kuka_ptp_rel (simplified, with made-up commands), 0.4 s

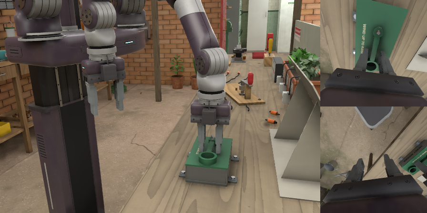R joints 1 15 40 124 3 1 22, 289 -191 189, -1 0 -100, 43 90 0, 57. L joints -28 73 13 56 1 37 -44, 509 -49 72, 0 -1 -100, 95 32 0, 32. Torso joints 843. Base. Camera 823 -708 416, -55 78 -30, 82 57 -4

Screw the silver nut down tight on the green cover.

R: PTP_REL {A1 0.00, A2 -0.05, A3 0.04, A4 0.00, A5 0.06, A6 0.00, A7 -0.06}
L: PTP_REL {A1 -0.32, A2 -11.97, A3 2.35, A4 9.44, A5 -0.03, A6 0.05, A7 0.10}
L: GRIP(55.2)
